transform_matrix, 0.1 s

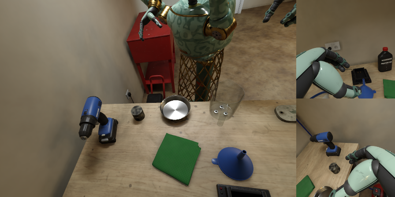R 316 -7 329, 38 79 -48, 74 -57 -35, 81, tips 13 -10 103, 18 89 104, 3 90 105. L 180 392 393, 65 -12 -75, -44 -86 -24, 44, tips 13 -11 105, 18 -67 106, 4 -68 105. Camera 651 524 603, -25 -62 -75, -78 58 -22
right matrix: 0.552 0.741 0.382 0.316 0.224 -0.573 0.788 -0.007 0.803 -0.349 -0.482 0.329; gripper: 0.081; thumb: 0.013 -0.010 0.103; index: 0.018 0.089 0.104; middle: 0.003 0.090 0.105
left matrix: 0.619 -0.442 0.649 0.180 -0.488 -0.864 -0.123 0.392 0.615 -0.240 -0.751 0.393; gripper: 0.044; thumb: 0.013 -0.011 0.105; index: 0.018 -0.067 0.106; middle: 0.004 -0.068 0.105

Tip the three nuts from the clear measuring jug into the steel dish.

right matrix: 0.552 0.741 0.383 0.316 0.223 -0.574 0.788 -0.006 0.804 -0.349 -0.482 0.329
left matrix: 0.570 -0.568 0.594 0.191 -0.605 -0.779 -0.165 0.392 0.556 -0.265 -0.787 0.382; gripper: 0.030; thumb: 0.014 -0.028 0.103; index: 0.018 -0.059 0.105; middle: 0.004 -0.064 0.104
